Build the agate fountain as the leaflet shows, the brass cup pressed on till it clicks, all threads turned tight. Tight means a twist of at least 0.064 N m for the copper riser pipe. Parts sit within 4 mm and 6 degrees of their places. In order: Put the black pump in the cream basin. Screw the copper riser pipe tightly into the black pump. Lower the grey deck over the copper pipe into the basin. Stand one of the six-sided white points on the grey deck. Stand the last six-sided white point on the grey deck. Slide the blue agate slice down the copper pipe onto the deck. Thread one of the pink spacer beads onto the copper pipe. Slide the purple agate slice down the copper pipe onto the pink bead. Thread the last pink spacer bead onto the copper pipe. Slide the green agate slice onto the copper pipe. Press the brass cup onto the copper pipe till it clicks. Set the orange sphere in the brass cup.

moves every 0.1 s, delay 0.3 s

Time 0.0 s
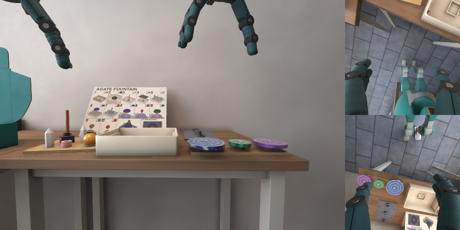C503 R522468315500600500405500470126t500425646i512574647m488574647e593430304 L436480301500600499596500529126t500575645i512426647m488426647e382435250 E483503

hold
R500497500e499503504 L500497500e499503503
R500489499e497505510 L500489499e498506507
R500481499501500500500e495501512 L500481499501500500500e499502508
R500475499e494496510 L500475500e501496507
R500472499501500500500e492494509 L500472499501500501500e503493507
R500475499e493492506 L500475499e503491505
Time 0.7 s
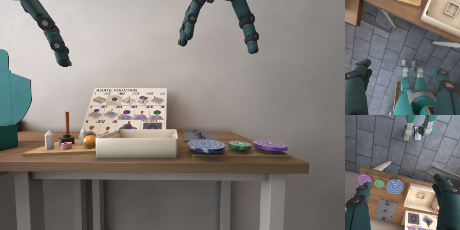C503 R522466315500600500405500470126t500425646i512574647m488574647e592433306 L436478300500600500596500529126t500575645i512426647m488426647e381438251 E483503

R500480499e495489503 L500479500e503489502
R500482500e496489502 L500482500e503488501
R499481500e495489502 L500481500e503487501
R499485501e497488499 L500486501499500500500e504490500
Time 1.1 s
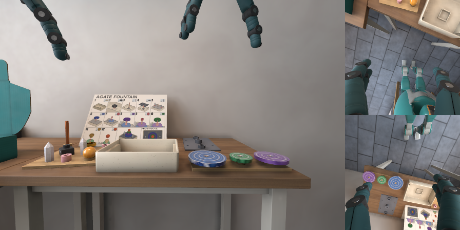C503 R525465312500600502405500469126t500425646i512574647m488574647e592440308 L439477297499600501595500530126t500575645i512426647m488426647e385445251 E483503

R499495502499500499500e500491497 Le503496500
R499502503 L499502502499500499500
R500502502499500500500
L500502500499500500500
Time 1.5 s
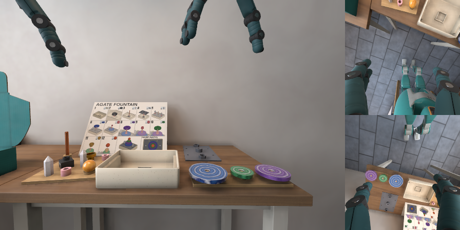C503 R530466311500600501404501471126t500425646i512574647m488574647e596443305 L444478297499600500596501528126t500575645i512426647m488426647e391448252 E483503

R500497499
hold
L500499500 B503500499
B511498497
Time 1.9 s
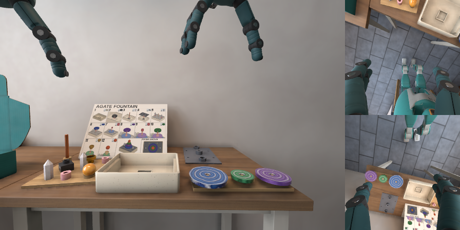C503 R524473309501600500404500471126t500425646i512574647m488574647e590449303 L438485296500600499596500528126t500575645i512426647m488426647e386455250 E483503

B524495493
B538493489
B549491486
B556489484
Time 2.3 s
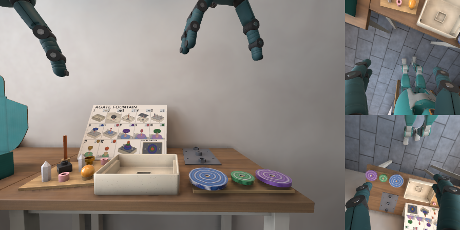C503 R524473310501600500404501471126t500425646i512574647m488574647e590449304 L438485297500600500596500528126t500575645i512426647m488426647e386455251 E483503

B560488483
B560488482
B556489483
B549490485
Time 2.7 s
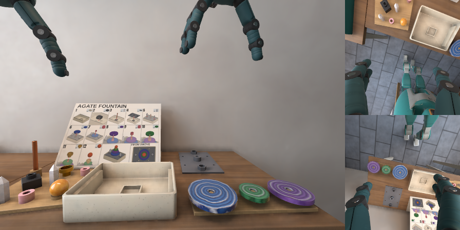C503 R523475310501600500404501472126t500425646i512574647m488574647e589450300 L437487297500600499596500527126t500575645i512426647m488426647e384457248 E483503

B540492488
B528495492
B515498496
hold
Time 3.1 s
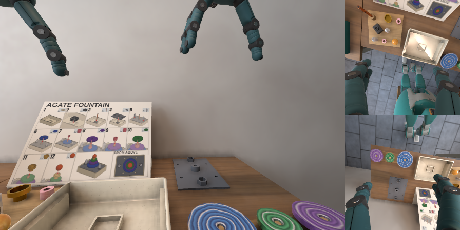C503 R526474315501600500404500471126t500425646i512574647m488574647e592449306 L441486301500600499596500528126t500575645i512426647m488426647e388456252 E483503

hold
hold
hold
hold
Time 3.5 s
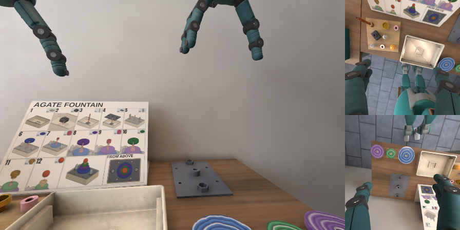C503 R524470311501600500404500471126t500425646i512574647m488574647e590446306 L438482298500600499596500528126t500575645i512426647m488426647e386452252 E483503

hold
hold
hold
hold
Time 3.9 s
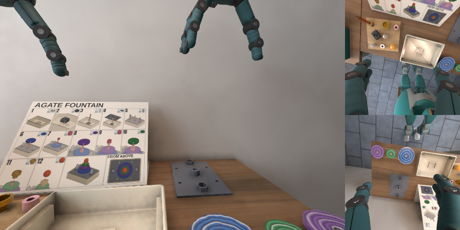C503 R520474311501600500405500470126t500425646i512574647m488574647e586449306 L434486297500600499596500529126t500575645i512426647m488426647e382455250 E483503

hold
E504508
E514530
E526555
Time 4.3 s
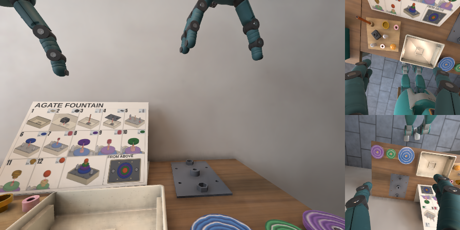C502 R520474311500600500405500470126t500425646i512574647m488574647e586449306 L434485297500600499596500529126t500575645i512426647m488426647e382455251 E483503

E532569
E528560
hold
hold
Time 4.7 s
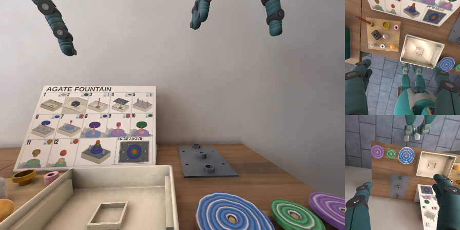C508 R529470308500600500403500475126t500425646i512574647m488574647e594445299 L442482298500600499597500524126t500575645i512426647m488426647e388452255 E487511

hold
hold
hold
hold
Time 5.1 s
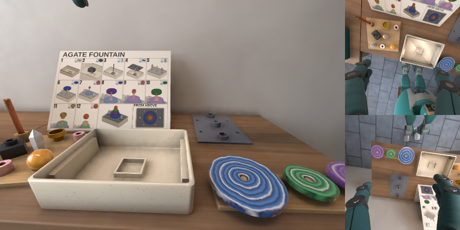C520 R535465308500600500401500484126t500425646i512574647m488574647e599441292 L448477306500600499599500515126t500575645i512426647m488426647e390447268 E491520

hold
L493508502500494500500t500492500i500508500m500508500e495499495
L484518505500488500500t500488500i500512500m500512500e487498487
L475528508500482500500t500489500i500511500m500511500e482497481
L469534509500477500500t500491500i500511500m500511500e481501480
L466538510500474500500t500493500i500511500m500511500
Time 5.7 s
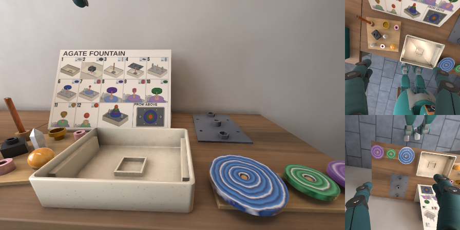C520 R535465307500600500401500485126t500425646i512574647m488574647e599441292 L447478306500600499598500518126t500573646i512428647m488428647e389447267 E491521

L465540511501473500500t500494500i500511500m500511500
L465541511501472500500t500494500i500511500m500511500
L465540511500473500500t500494500i500511500m500511500
L465540511500473500500t500493500i500511500m500511500
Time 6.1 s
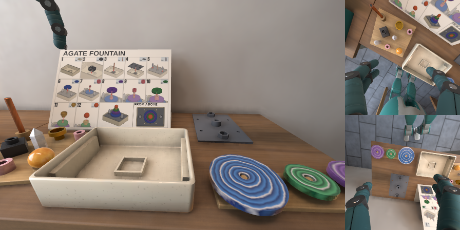C520 R535465307500600500401500485126t500425646i512574647m488574647e599440292 L435492310500600499587501548099t500560646i512444647m488444647e381448260 E491521

L464540511501473501500t500492500i500511500m500511500
L466538511501474501500t500491500i500512500m500512500
L469535510501476500500t500491500i500512500m500512500
L476527507501482500500t500491500i500505500m500505500
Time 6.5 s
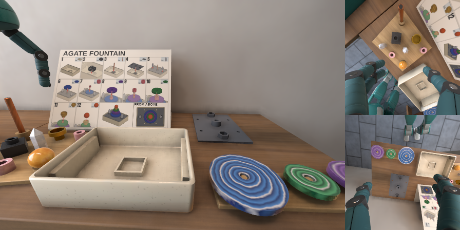C520 R535465307500600500401500485126t500425646i512574647m488574647e599441292 L419510315501600499560501580078t500552646i512457647m488457647e375455254 E491521

L484518505500488500500t500491500i500505500m500505500
L492509503500494500500t500489500
L498503501500498501500t500496499i500505499m500505499
Lt500485496i500513497m500513497
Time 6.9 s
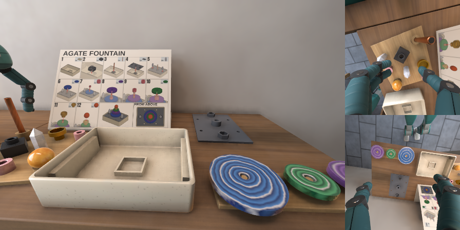C520 R535465307500600500401500485126t500425646i512574647m488574647e599441292 L406525319500600500529500596055t500542646i512469647m488469647e373461252 E491521

Lt500497499i500502499m500502499
Lt500488497i500506498m500506498
Lt500502501i500494501m500494501
hold
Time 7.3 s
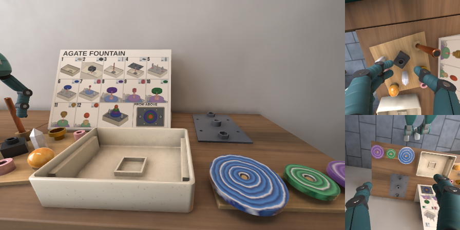C520 R535465307500600500401500485126t500425646i512574647m488574647e599440292 L404528320500600500523500597039t500531645i512475646m488475646e373462252 E491521

Lt500505502
hold
hold
L500509499500500499500t500496500i500503500m500503500
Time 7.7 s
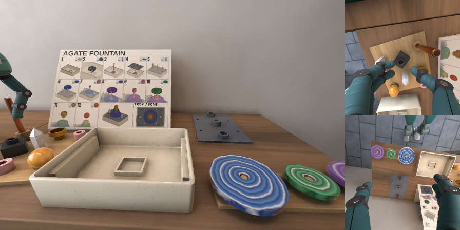C520 R535465307500600500401500485126t500425646i512574647m488574647e599441292 L404528320500600500523500597035t500527644i512475646m488475646e373462252 E491521

L501518498t500495499
L501521498500500499500t500497500
L501520499t500494499i500504500m500504500
L501519499t500488497i500509498m500509498
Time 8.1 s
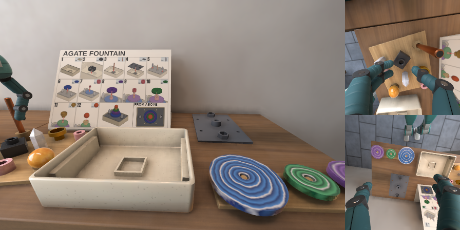C520 R535465307500600500401500485126t500425646i512574647m488574647e599441292 L404530320500600500523500597036t500527645i512474646m488474646e373462252 E491521

L501515500t500501500i500500501m500500501
L500509500
Lt500507502i500496501m500496501
Li500498500
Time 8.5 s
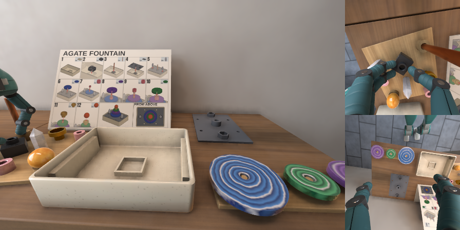C520 R535465307500600500401500485126t500425646i512574647m488574647e599441292 L405539319501600500523500597021t500518643i512480645m488480645e373466252 E491521

Lt500497501i500505500m500504500
Lt500496500
Lt500495500i500505500
Lt500499500i500506500m500504500
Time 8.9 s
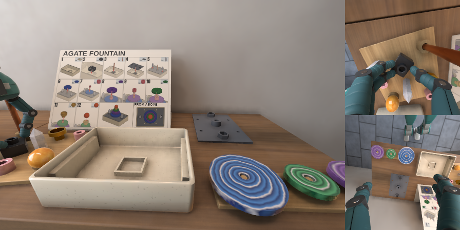C520 R535465307500600500401500485126t500425646i512574647m488574647e599441292 L405540319501600500523500597030t500525645i512477647m488478646e373467252 E491521

Li500501500m500504501
Lm500504500
Lm500505500
Lm500505500
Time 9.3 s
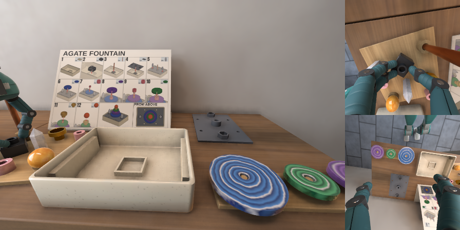C520 R535465307500600500401500485126t500425646i512574647m488574647e599441292 L405540319501600500523500597023t500522646i512481648m488483646e373467252 E491521

Lt500495498i500505498m500502499
Lt500493498i500507498m500503498
Lt500493498i500507498m500504498
Lt500494498i500507498
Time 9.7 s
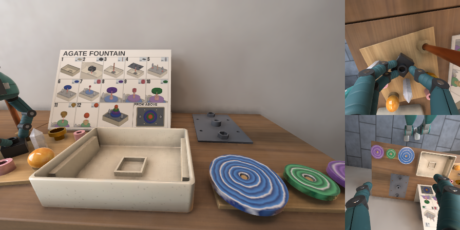C520 R535465307500600500401500485126t500425646i512574647m488574647e599441292 L405540319501600500523500597021t500522646i512481647m488487647e373467252 E491521

Lt500493498i500508498m500504499
hold
Lt500492497i500510497m500505498
L500499500t500491497i500511496m500506498
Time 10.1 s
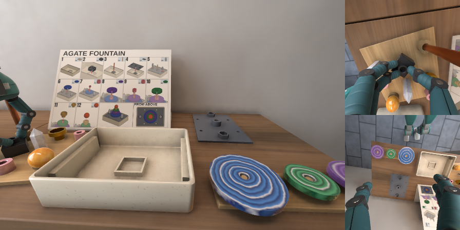C520 R535465307500600500401500485126t500425646i512574647m488574647e599441292 L405540319501600500523500597016t500519645i512482647m488488646e373467252 E491521

L500490500t500490497i500512496m500507498
L500479500t500490497m500508497
L501469500t500489496m500511496
L504464500t500488495i500507498m500512495
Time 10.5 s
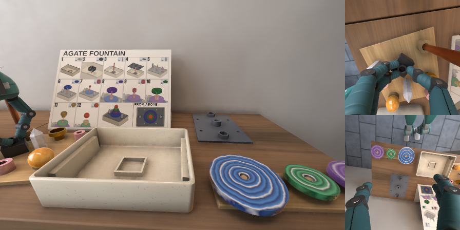C520 R535465307500600500401500485126t500425646i512574647m488574647e599441292 L405540319501600499523500597012t500517644i512487645m488488646e373467252 E491521

L512464499500497500500t500487495i500508498
L523470497500494500500i500509497m500512495
L536483494499490500500t500486494i500510496m500513495
L546495493499486499500t500485494i500511496m500514495
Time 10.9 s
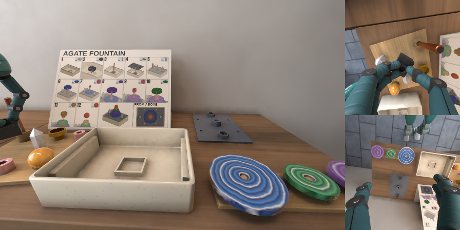C520 R535465307500600500401500485126t500425646i512574647m488574647e599440292 L406526319501600500523500597011t500516644i512488645m488489646e373462251 E491521

L550501492499485499500t500484493m500515494e513501519
L550503492499486500500i500512495e516500521
L550504492500486500500t500482492i500513495m500515493e518501522
L550504493500486500500
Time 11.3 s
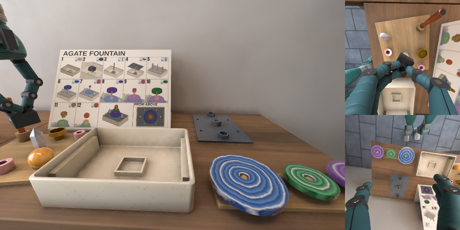C520 R535465307501600500401501485126t500425646i512574647m488574647e599441292 L423520316501600499506501600010t500516644i512488646m488489646e375460256 E491521

L550505492499486499500
L551503492499485499500
L550503492499485499500
L549504493500486499500
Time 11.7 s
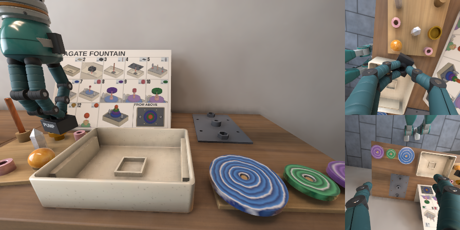C520 R535465307501600500401501485126t500425646i512574647m488574647e599441292 L444522313501600499486501599010t500515644i512488646m488489646e383461265 E491521

L546504493500487500500
L542503493499488500500
L531504495499491499500
L519505497500494499500i500514494m500516493
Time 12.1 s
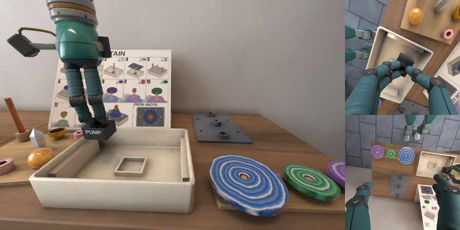C520 R535465307501600500401501485126t500425646i512574647m488574647e599441292 L466523309502600498465502594010t500515644i512488646m488489646e395463276 E491521

L509504499
hold
hold
hold
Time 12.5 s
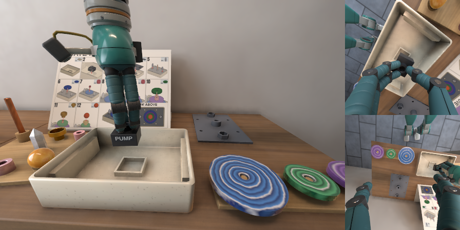C520 R535465307501600500401500485126t500425646i512574647m488574647e599441292 L478525307502600498454503589010t500515644i512488646m488489646e405465282 E491521

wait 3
L500507499499503501500e501500501
L500515498498506501500
L500518498498506500500
L500518499499504500500
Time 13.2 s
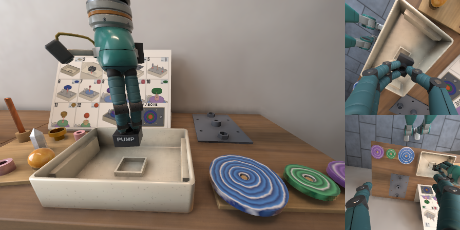C520 R535465307500600500401500485126t500425646i512574647m488574647e599441292 L478526307502600498454503589010t500515644i512488646m488490646e406465282 E491521

L499517499499502500500
L500514499
L500508500
hold
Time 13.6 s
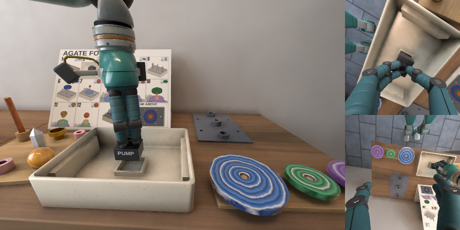C520 R535465307500600500401500485126t500425646i512574647m488574647e599440292 L478533306501600495461505592010t500515644i512488646m488490646e407468283 E491521

hold
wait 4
L500502500
L501505500
L501505500
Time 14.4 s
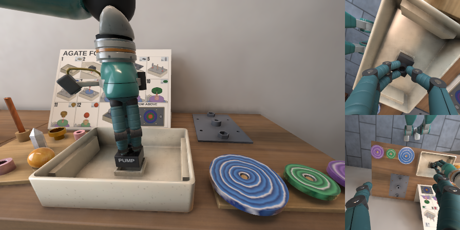C520 R535465307500600500401500485126t500425646i512574647m488574647e599440292 L478536306502600495461505592010t500515644i512488646m488490646e407470283 E491521

L500504500
L500504500
L500504500
L500505500
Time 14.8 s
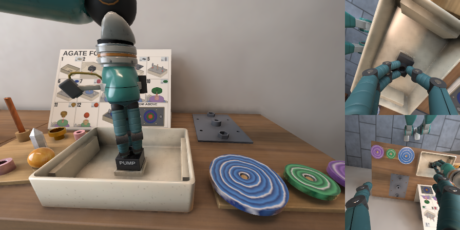C520 R535465307500600500401500485126t500425646i512574647m488574647e599440292 L478538306502600495461505592010t500515644i512488646m488490646e407471283 E491521

L500506500
hold
hold
L500500500
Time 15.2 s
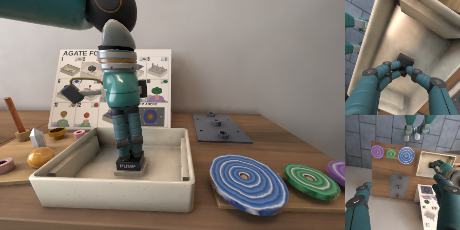C520 R535465307500600500401500485126t500425646i512574647m488574647e599440292 L478540306502600495461505592010t500515644i512488646m488490646e407472283 E491521

hold
Lt500486494i500511495m500512494
Lt500495498i500504498m500504498
Lt500501500i500499500m500499500
Lt500502500i500498500m500498500
Lt500503500i500497500m500497500
Lt500503500i500497500m500497500
Lt500503500i500497500
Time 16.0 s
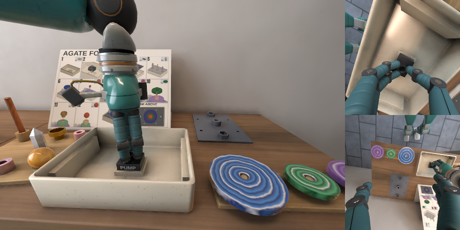C520 R535465307500600500401500485126t500425646i512574647m488574647e599440292 L478541306502600495461505592012t500517645i512487646m488488646e407473283 E491521

Lt500503500
Li500499500
Lt500502500
Lt500501500i500499500m500497500
Lt500499500i500498500m500496500
Lt500499501
L500498500t500503501i500494500m500494500
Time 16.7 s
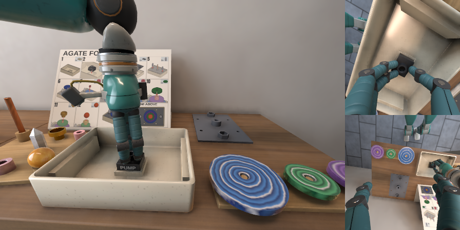C520 R535465307500600500401500485126t500425646i512574647m488574647e599440292 L478541306502600495461505592021t500522645i512483646m488484647e407473283 E491521

L500489500
L499478500
L494468501
L486464504500499500500
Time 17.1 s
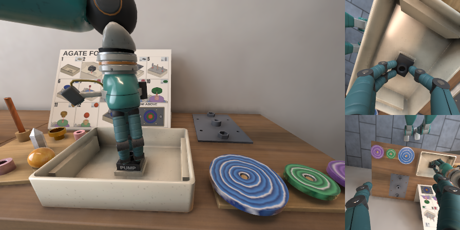C520 R535465307500600500401500485126t500425646i512574647m488574647e599440292 L478540306502600495461505592027t500523645i512479646m488479647e407473283 E491521

L472469509500494500500
L459478513500490500500
L451486515500489501500
L449490515501490501500
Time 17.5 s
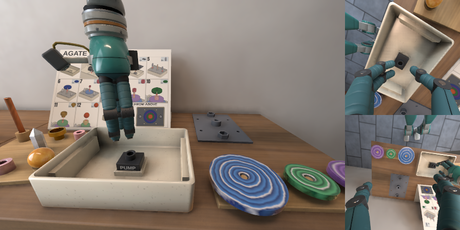C520 R535465307500600500401500485126t500425646i512574647m488574647e599440292 L474526308502600495460505591031t500524645i512476646m488476647e404466282 E491521

L448491515501490501500
L447491515501489500500e476491478
L448492515501489500500e480492480
L448491515500489501500e483492481
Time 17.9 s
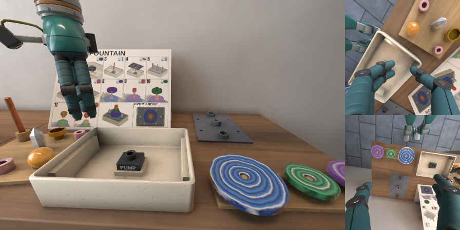C520 R535465307500600500401500485126t500425646i512574647m488574647e599440292 L453520314502600496446504584031t500525645i512476646m488476647e392462273 E491521

L448491515500490501500
L448491516501490501500
L448492515501489501500
L449492515501489501500
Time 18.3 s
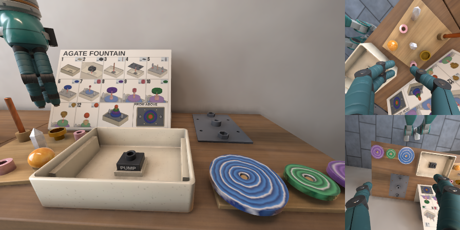C520 R535465307500600500401500485126t500425646i512574647m488574647e599441292 L430516321502600497432504574031t500525645i512476646m488476647e383458264 E491521

L451492515501490501500
L455492513501491501500
L467496510501494501500
L478499507501496501500
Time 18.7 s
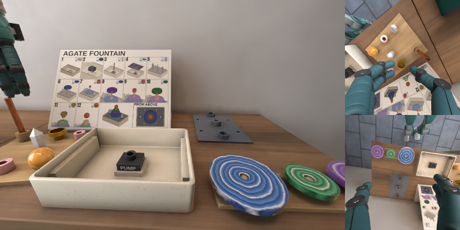C520 R535465307500600500401500485126t500425646i512574647m488574647e599441292 L407513328502600499422502562031t500525645i512476646m488476647e378457259 E491521

L490501503
L497500501500499500500
hold
hold
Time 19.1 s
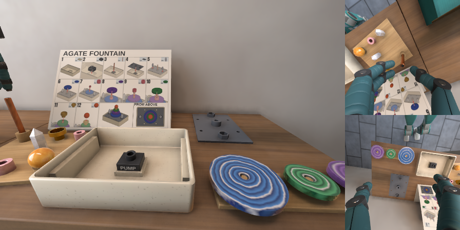C520 R535465307500600500401500485126t500425646i512574647m488574647e599441292 L394511332501600500416501555031t500525645i512476646m488476647e378457258 E491521

hold
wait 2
L501507500t500499500m500501500
L501514500t500496499i500502500m500503499
L501518500t500497500m500503500
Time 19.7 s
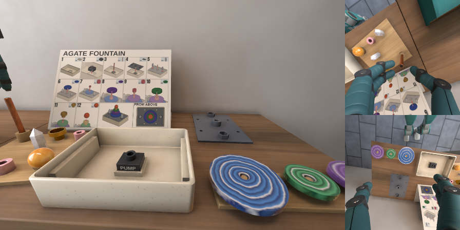C520 R535465307500600500401500485126t500425646i512574647m488574647e599441292 L394511332501600500416501554031t500525645i512476646m488476647e378457258 E491521

L501517500t500498500i500501500m500501500
L500515501t500496499i500503500m500504500
L499513500t500499500i500500501m500501500
Lt500497499i500502499m500503499
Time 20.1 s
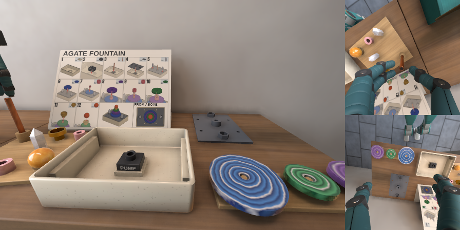C520 R535465307500600500401500485126t500425646i512574647m488574647e599441292 L394516332502600500416502554027t500522645i512477646m488478646e378459259 E491521

L500502500t500501501i500501500m500499500
hold
Lt500497501i500503501m500503501
Lt500495500i500504500
